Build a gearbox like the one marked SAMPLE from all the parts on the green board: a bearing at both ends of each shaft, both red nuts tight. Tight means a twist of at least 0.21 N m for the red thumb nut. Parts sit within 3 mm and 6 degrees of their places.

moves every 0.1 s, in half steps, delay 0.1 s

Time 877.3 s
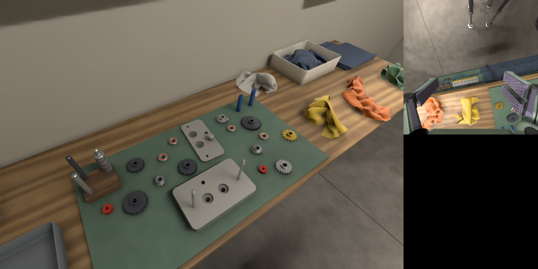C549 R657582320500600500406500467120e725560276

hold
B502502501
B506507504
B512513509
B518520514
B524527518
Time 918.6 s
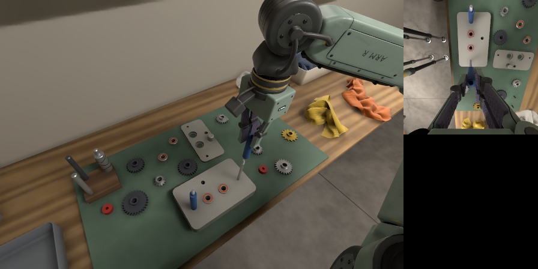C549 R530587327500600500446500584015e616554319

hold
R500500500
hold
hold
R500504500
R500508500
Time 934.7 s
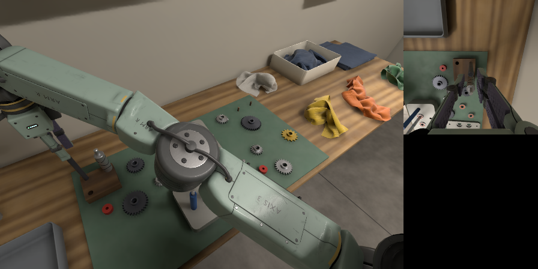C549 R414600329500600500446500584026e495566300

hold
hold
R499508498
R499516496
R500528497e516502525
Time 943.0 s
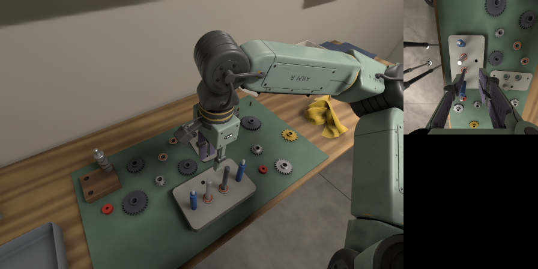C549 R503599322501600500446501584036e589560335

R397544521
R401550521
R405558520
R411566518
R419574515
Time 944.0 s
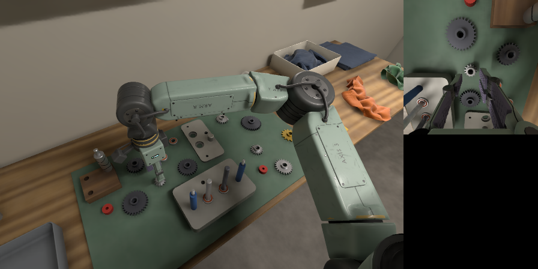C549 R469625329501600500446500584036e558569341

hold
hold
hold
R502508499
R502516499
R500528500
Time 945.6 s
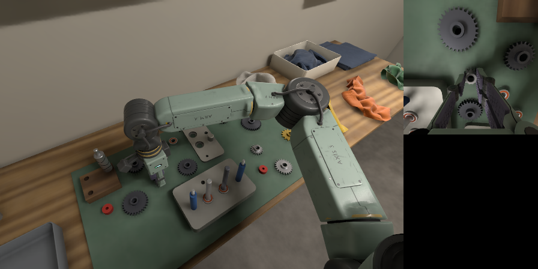C549 R469635328500600500446500584023e559574342

hold
hold
R500498500
R500488500
R503472498500498500500
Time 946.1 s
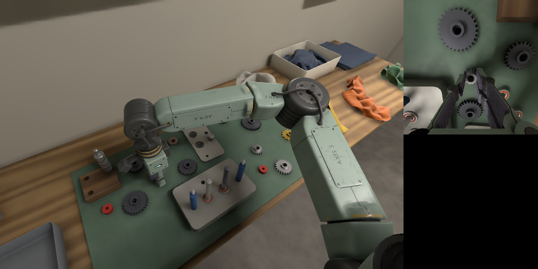C549 R470635328500600500446500584022e559574342

R514450495500496500500
R526430488500492500500
R541418482500490500500
R554416475500488500500
R563420471500488500500
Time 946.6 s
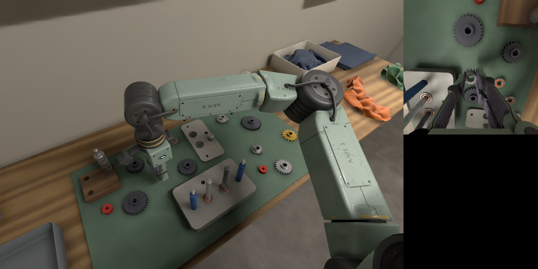C549 R476619326500600501441499581022e566565340

R568426467499486498500
R574432465498486497500
R577438463499486498500
R578448465499486498500
R577458466499486498500
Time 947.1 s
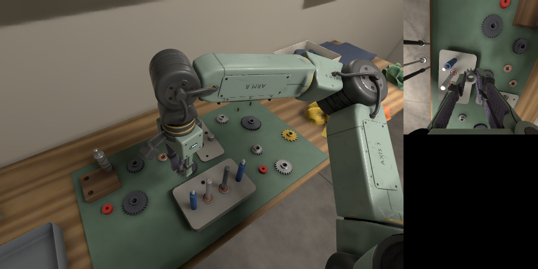C549 R495601317499600501432499573022e583559336

R561482472499490498500
R546504478
R523522488
R508528497
R500528500
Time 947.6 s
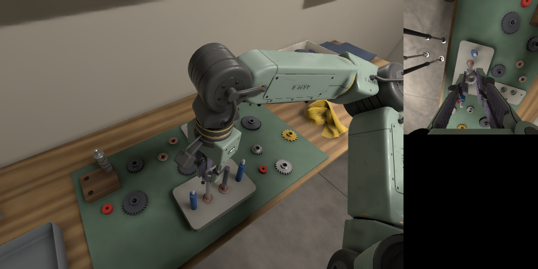C549 R507599312499600501428499569022e591561335

R500520500
R500510500
hold
hold
hold
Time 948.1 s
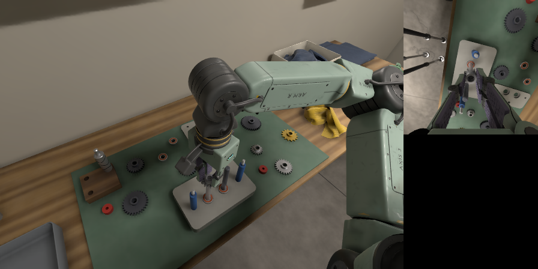C549 R507603312500600500428500569022e591563336

R500512500
R500530500
R500556500
R500576500
R500584500
R500576500
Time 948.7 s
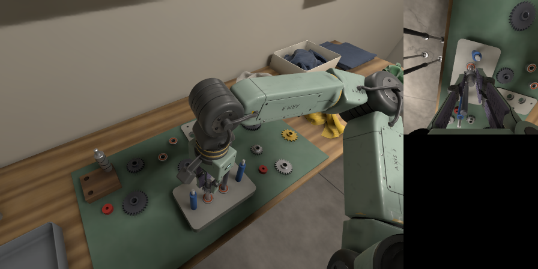C549 R507616312500600500428500569022e592569338

R500554500
R500532500
hold
hold
R500500500
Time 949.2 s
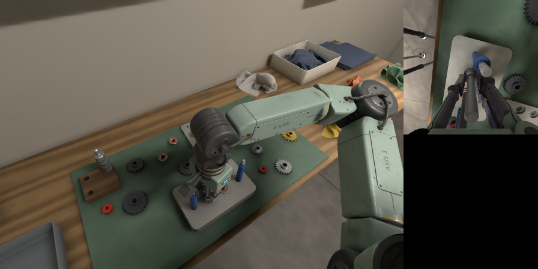C549 R507626312500600500428500569022e593573339

hold
R500500500500500500515
R500500500500500500509
hold
hold
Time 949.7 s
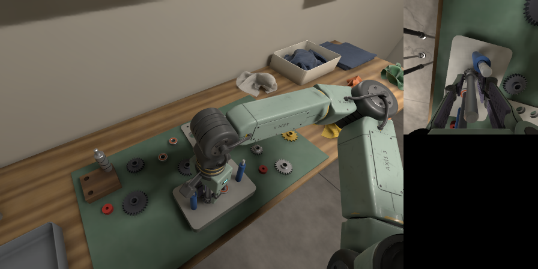C549 R507626312500600500428500569031e593573339

R500498500
R500488500
R500474500
R500448500
R500424500
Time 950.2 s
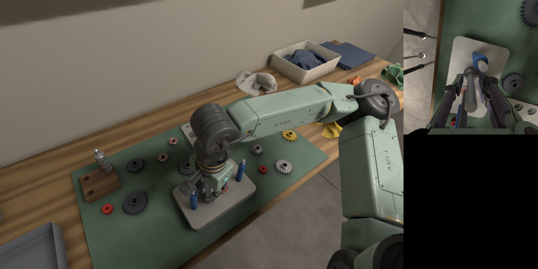C549 R507621312500600500428500569031e593571338

R501404502
R504402505499502498505
R515412524
R527434547499504498500
R542458574500506500500
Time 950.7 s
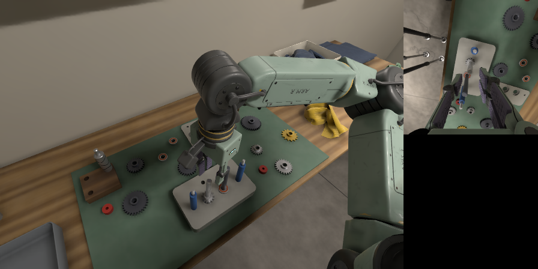C549 R509598317500600500429500570036e594563335

R551478589500508500500e558500477
R557496597500508500500e562494469
R557506597502508499500e554504475
R557514597502508499500e543514484
R557522597502508499500e542500476
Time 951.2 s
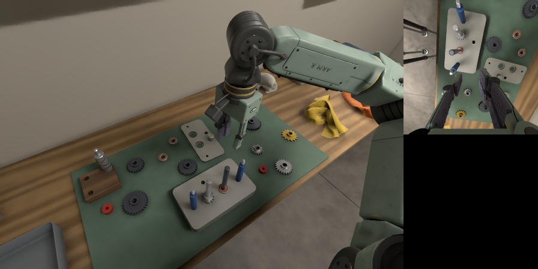C549 R523597341500600500434500575036e608564329

R557526595502508499500e536498478
R557528595502508499500e528512487
R557534597500508500500e520526497
R554538594500508500500
R552540591502508499500
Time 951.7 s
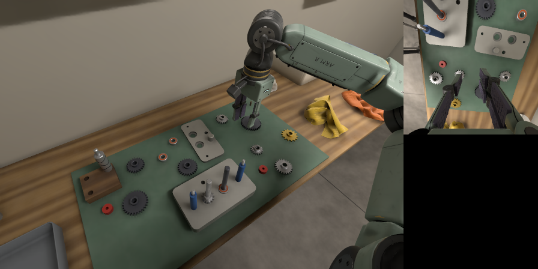C549 R538605366500600499440501580036e615568327

R552544591502508499500e506500495
R551548589503508500500e503498498
R551548589504508499500e501512504
R545554578503506500500
R537558567502504499500
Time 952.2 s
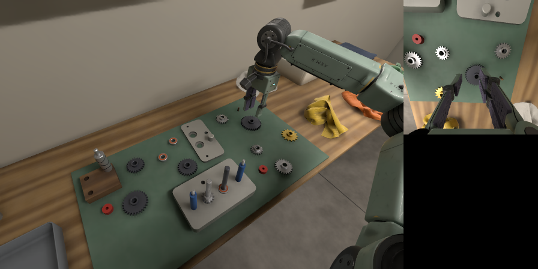C549 R550615387500600499445501583036e616570327

R521552539
R505540514
R498526501
R498514501
R500504500
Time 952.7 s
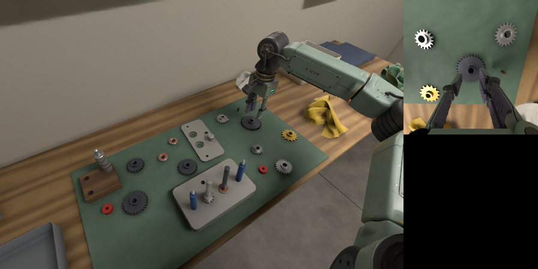C549 R553626394500600500446500584036e615577329

hold
hold
hold
R497508500
R497516500
R496528498
